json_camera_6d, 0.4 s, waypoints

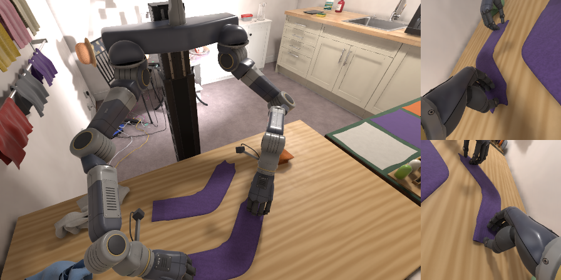R -92 375 562, 7 74 67, 100 -5 -5, 25, tips 16 28 124, 21 67 125, 4 68 125, -12 68 122, -28 70 109. L 154 234 708, 2 76 65, 38 -61 70, 25, tips 15 -27 125, 21 -67 126, 4 -67 125, -13 -68 122, -28 -70 109. Base. Camera 1449, -3 -74 -67
{"right": {"position": [-0.092, 0.375, 0.562], "rotation": [0.000, -0.672, 0.740, 0.998, -0.049, -0.045], "gripper": 0.025, "thumb": [0.016, 0.028, 0.124], "index": [0.021, 0.067, 0.125], "middle": [0.004, 0.068, 0.125], "ring": [-0.012, 0.068, 0.122], "little": [-0.028, 0.070, 0.109]}, "left": {"position": [0.154, 0.234, 0.708], "rotation": [-0.925, -0.231, 0.301, 0.379, -0.605, 0.700], "gripper": 0.025, "thumb": [0.015, -0.027, 0.125], "index": [0.021, -0.067, 0.126], "middle": [0.004, -0.067, 0.125], "ring": [-0.013, -0.068, 0.122], "little": [-0.028, -0.070, 0.109]}, "base": [0.000, 0.000, 0.000]}

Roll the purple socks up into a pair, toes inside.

{"right": {"position": [-0.089, 0.376, 0.564], "rotation": [0.001, -0.673, 0.739, 0.998, -0.049, -0.045], "gripper": 0.012, "thumb": [0.016, 0.038, 0.121], "index": [0.021, 0.060, 0.123], "middle": [0.004, 0.064, 0.124], "ring": [-0.012, 0.062, 0.122], "little": [-0.028, 0.064, 0.109]}, "left": {"position": [0.152, 0.238, 0.706], "rotation": [-0.925, -0.232, 0.301, 0.379, -0.606, 0.699], "gripper": 0.009, "thumb": [0.016, -0.039, 0.121], "index": [0.021, -0.059, 0.123], "middle": [0.004, -0.063, 0.124], "ring": [-0.013, -0.061, 0.122], "little": [-0.027, -0.063, 0.109]}, "base": [0.000, 0.000, 0.000]}
